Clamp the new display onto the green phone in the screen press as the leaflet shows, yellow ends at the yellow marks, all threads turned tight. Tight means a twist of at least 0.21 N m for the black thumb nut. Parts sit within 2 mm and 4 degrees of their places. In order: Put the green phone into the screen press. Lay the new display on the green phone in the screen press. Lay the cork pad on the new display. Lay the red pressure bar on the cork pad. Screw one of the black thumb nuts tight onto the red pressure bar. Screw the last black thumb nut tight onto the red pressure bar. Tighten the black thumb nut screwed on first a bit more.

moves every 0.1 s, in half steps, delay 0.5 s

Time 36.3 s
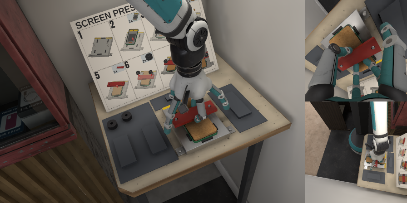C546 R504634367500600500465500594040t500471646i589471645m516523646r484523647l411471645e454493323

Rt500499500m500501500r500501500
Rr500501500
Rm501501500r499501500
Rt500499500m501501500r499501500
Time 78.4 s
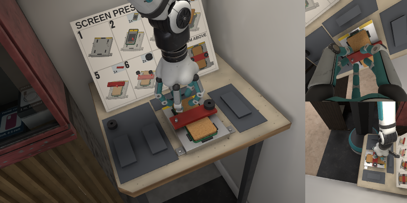C546 R493624370501600500563500422043t500470647i528491647m518524647r483524646l472491647e446483323

R449496498500394500500
R449498498498394501500
R449498498498396501500
R446498497500396500500
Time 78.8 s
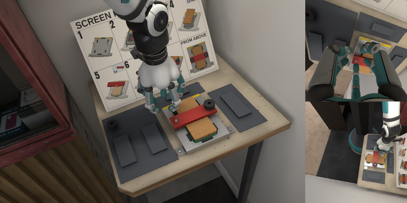C546 R481624370501600500600499500043t500470647i528491647m518524647r483524646l472491647e441479324

R446498497501394502500
R446498497498394501500
R443498497500394500500
R441500497500394500500
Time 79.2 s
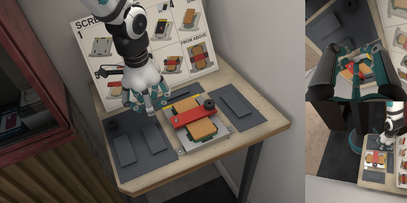C546 R471624370501600500578500563043t500470647i528491647m518524647r483524646l472491647e436476326

R438502496500394500500
R436508498500396500500
R441522497498400501500
R449538498498406501500
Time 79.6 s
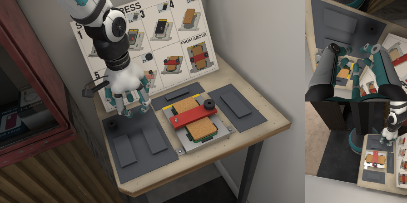C546 R459624370500600500510500599043t500470647i528491647m518524647r483524646l472491647e431473327

R466544496500434500500
R485540497501466502500
R496524498501488502500
hold
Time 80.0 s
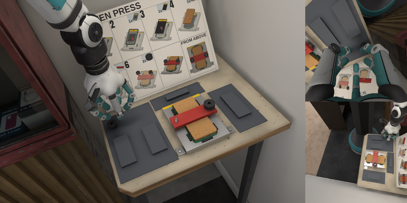C546 R446626370501600500438501579043t500470647i528491647m518524647r483524646l472491647e425472330

R497498497
hold
hold
R499508498
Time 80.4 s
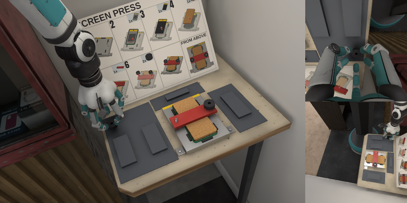C546 R442635370500600500416500555043t500470647i528491647m518524647r483524646l472491647e425478334

R498522501
R497530500
R499528498
R499518498
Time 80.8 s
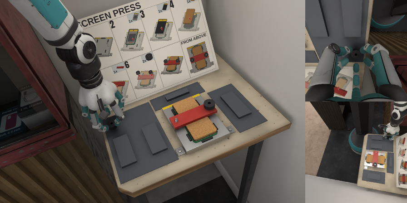C546 R442635370500600500416500555043t500470647i528491647m518524647r483524646l472491647e425478334

hold
hold
Rt500501500i499500500m500499500l501501500
R499498496t500504500i496501500m498497500r502497500l504502500
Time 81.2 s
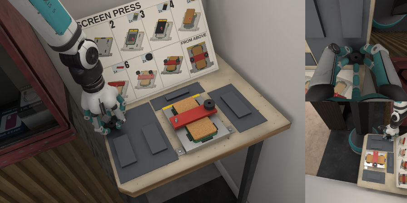C546 R442640370500600500416500555043t500470647i528491647m518524647r483524646l472491647e426482337

Rt500508500i493502500m496494500r504494500l508503500
Rt500505500i495502500m494492500l505502500
Rt500505500i495502500m497496500r503496500l506502500
Rt500504500i495502500m497496500r503496500l505501500
Rt500504499i495501498m498497498r503496498l505501498
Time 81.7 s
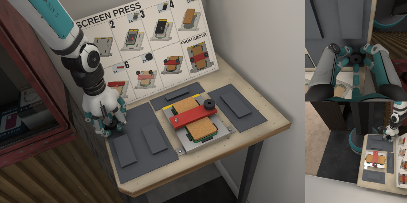C546 R442641370500600500416500555041t500472647i527491647m517524647r483523647l473491647e426483338

R499498498t500507496i491503495m494492494r506492494l509503494
Rt500509495i489504493m492490493r508489493l512504493
Rt500508495i490503494m494491494r506490494
Rt500505497i494502497m496494497r504493496l508502496
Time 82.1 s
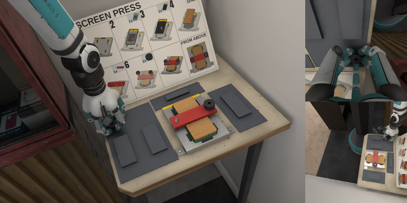C546 R442641370500600500417500555029t500478647i521493647m513518647r487519647l479494647e426483338

hold
Ri494503497
Rl508503496
R500482497
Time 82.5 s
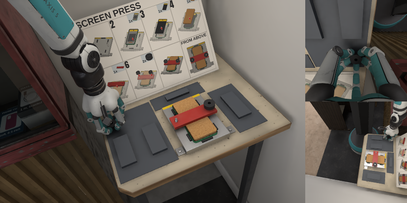C546 R442641370500600500417500555026t500479646i519494645m512516646r488518646l480494646e426483338

R500462497502498499500
R509438495502484499500
R523418494500468500500
R554426487498452501500
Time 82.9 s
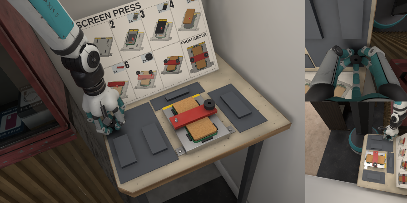C546 R442641370500600500416500555026t500478646i520493646m512517646r488518646l480494646e426483338

R586448482500440500500t500507497i492504496m495493496r505491495l510503495
R607474480500434500500t500508496i491504495m494492495r506490494l511504494
R612490479499430498500t500509496i490504495m493491494r506489494l512504494
R610498477499430498500
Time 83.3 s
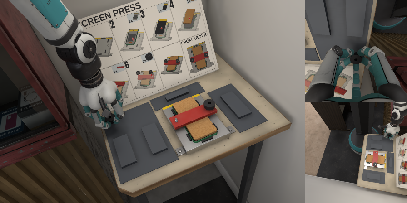C546 R444629370500600500411500545027t500478646i520494646m512517646r488518646l480494646e425474331

R610500477500432500500
R599502479500442500500m494491495
R586508482500454497500
R561516486500470497500
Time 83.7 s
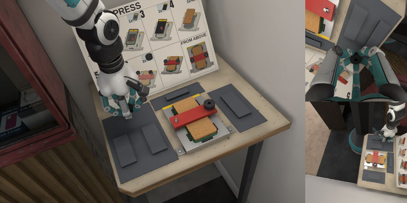C546 R465623366500600500400500499026t500479646i520494646m512517646r488517646l480494646e434472324

R535522492500484497500
R513516494500492500500t500508496i492504495m495492495l511504494
R505506496t500506497i495503497m497494497r503492496l508503496
hold
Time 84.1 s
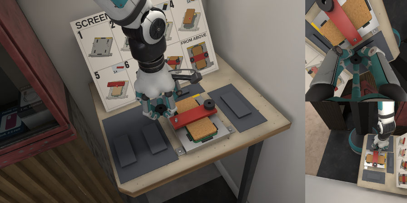C546 R487624362499600500409500458026t500479646i519494646m512516645r487517646l480494646e445478320

R497498497500500497500
hold
hold
R499500498
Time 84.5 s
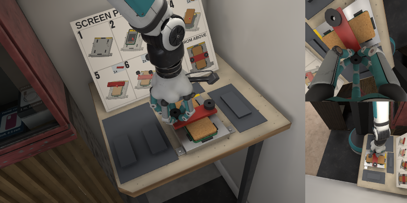C546 R492627362499600500413499450026t500479646i520494645m512517646r487517646l480494646e448482321

R499502498
R499506498
R499508498
R499510498
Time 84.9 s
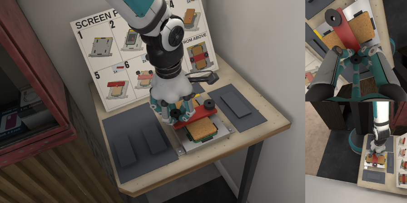C546 R492627361500600500413500450026t500479646i520494645m512517646r487518646l480494646e448482321

R499510498
hold
hold
R500498497501544502500t500508496i491504496m494492495r506489494l511504494
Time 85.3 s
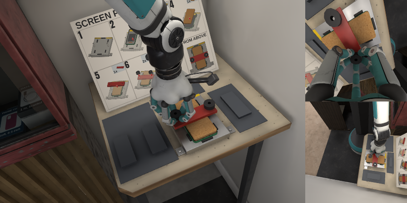C546 R492629362500600500413500450026t500479646i520494645m512517646r487518646l480494646e448483321

R500498497501588502500t500510495i489505495m492490494r507487493l513504493
R499498498500606500500t500512494i487506493m491488492r508485491l516505491
R499498498500608500500t500513494i485507492m490486491r509483490l517505490
R499498498500608500500
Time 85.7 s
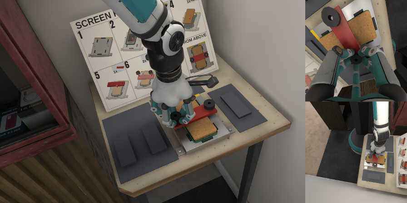C546 R492630362500600500413500450027t500479646i520494645m512517646r487518646l480494646e449484322

R499498498500608500500
R499498498500606500500t500512493
R499498498500606500500
R499498498500608500500
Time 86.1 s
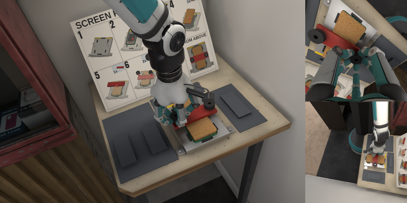C546 R492631362500600500402500519026t500480646i519494645m512517645r488518645l481495645e449484322

R499498498502608499500
R500498497502608499500
R500498497500608500500
R502498499500608500500
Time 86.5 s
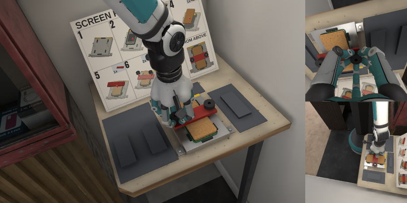C546 R492631361500600500444500583025t500480645i519494646m512517645r488518645l481495645e449484322

R500498497500606500500
R500498497500606500500
R500498497500608500500
R500498497502608499500
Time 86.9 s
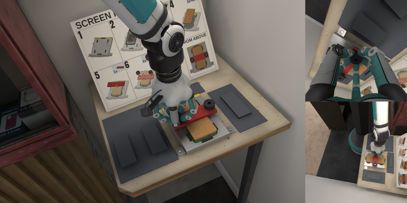C546 R491631362500600500521500598025t500480645i519494646m512516645r488518645l481494645e449484322

R500498497502608499500
R500498497502608499500
R500498497500606500500
R500498497500606500500
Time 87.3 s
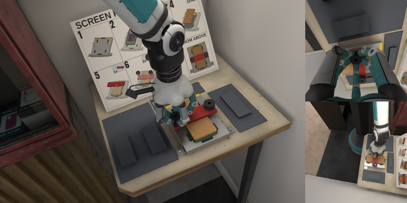C546 R491631362500600499584500554025t500479645i519494646m512516645r488517645l481494645e449484322

R500498497500608500500
R500498497502608499500
R500498497502608499500i486508491r508483490
R500498497500606500500
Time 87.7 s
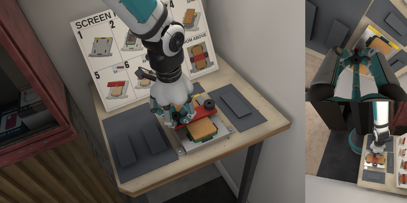C546 R492631362500600500598500478025t500479645i519494646m512516645r488517645l481494645e449484322

R499498498500606500500
R497498497500608500500
R497498497502608499500
R499498498500606500500i487507493m491487492l516506491
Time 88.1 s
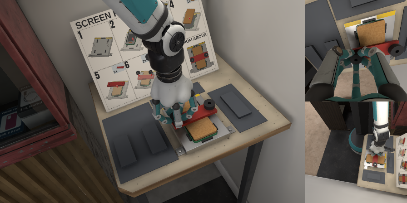C546 R492631362500600500553500415025t500479645i519494645m512516645r488517645l480494646e449484322

R499498498500580500500t500506497i494503497m496494497r504492496l508503496
R499498498500538500500t500499500i499500500m500499500r500499500l500499500
Ri501500500m500501500r499500500
Rt500499500r499500500l499500500
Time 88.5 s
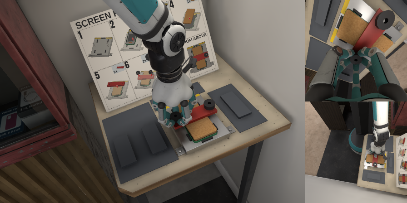C546 R492631362500600500477500403025t500479645i519495645m511517645r487517645l480494646e449484322

Ri501500499m500501499r499500499
Rt500499499i501500499m501501499r499501499l499499499
Rt500498500i502500500l498499500
Ri501500500l499499500
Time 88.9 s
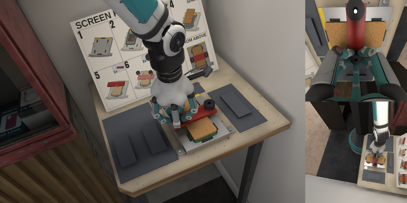C546 R492631362500600500444500417029t500478646i521494646m512518646r486519646l479494646e449484322

R499498496500472500500t500499500
R499498496500430500500
R499498498500402500500l499500500
R499496498500394500500i501499500m501501500
R497496497500394500500l499500500
R499498496500394500500t500500501m501501501r500500501
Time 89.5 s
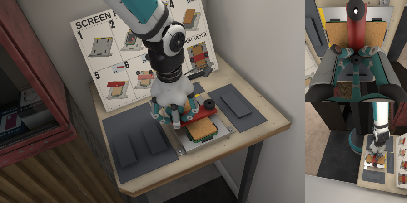C546 R492631362500600500450500413032t500476646i522494645m513519645r486520645l477493646e449484322

R500498497500392500500t500499501i502499501m501501501r499501501l499499501
R500498497501392502500t500498501
R499498498501392502500l499499501
R499498498500394500500
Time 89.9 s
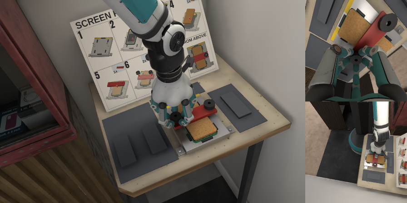C546 R492631362500600499523499403033t500476645i523493645m514520645r486520645l477493646e449484322

R499498498500394500500
R499498498500392500500
R499498496500392500500
R499496496500394500500
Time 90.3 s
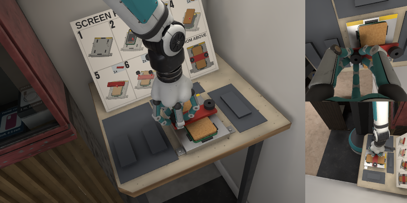C546 R492631362500600500586500448035t500474646i524492646m515521646r485521646l475492647e449484322

R499496498500394500500
R499498498500392500500
R499498498500392500500
R500498497500394500500
